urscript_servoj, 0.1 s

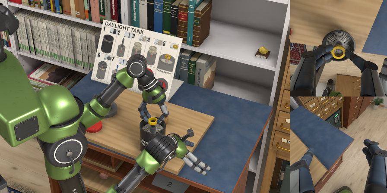R joints 13 0 133 32 -80 92, 571 -299 141, 69 -31 -66, -41 -91 0, 124, tips 0 -71 145, 12 70 146, -12 70 147. L joints -26 35 102 24 -104 153, 567 -62 176, -1 3 -100, 41 -91 -3, 29, tips 0 24 145, 12 -21 147, -12 -23 146. Torso joints 570. Camera -373 -1104 1313, 53 61 -59, 75 -66 -1
servoj([0.2309, -0.0082, 2.3138, 0.5530, -1.3921, 1.6099]) # right
rq_move(4) # right
set_thumb([0.000, -0.071, 0.145]) # right
set_index([0.012, 0.070, 0.146]) # right
set_middle([-0.012, 0.070, 0.147]) # right
servoj([-0.4564, 0.6156, 1.7747, 0.4156, -1.8177, 2.6724]) # left
rq_move(197) # left
set_thumb([0.000, 0.024, 0.145]) # left
set_index([0.012, -0.021, 0.147]) # left
set_middle([-0.012, -0.023, 0.146]) # left
set_torso([0.570])

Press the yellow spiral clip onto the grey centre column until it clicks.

rq_move(5) # right
set_middle([-0.012, 0.070, 0.146]) # right
servoj([-0.4540, 0.5733, 1.7624, 0.4116, -1.7667, 2.6483]) # left
rq_move(227) # left
set_thumb([0.000, 0.013, 0.142]) # left
set_index([0.012, -0.011, 0.144]) # left
set_middle([-0.012, -0.015, 0.144]) # left
